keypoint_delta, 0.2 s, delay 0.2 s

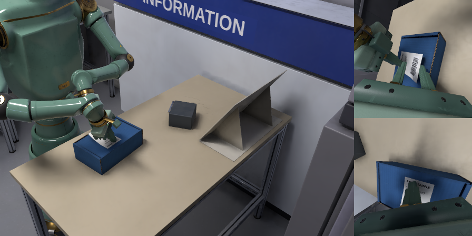R -228 864 1050, 27 93 26, -22 32 -92, 0. L -302 841 1099, 35 67 -66, -57 71 42, 34. Base. Camera 961, 2 58 81, 100 -3 0

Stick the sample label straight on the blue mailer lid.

R500506500501498504499501495 L478491520500501501500501501 B500500500
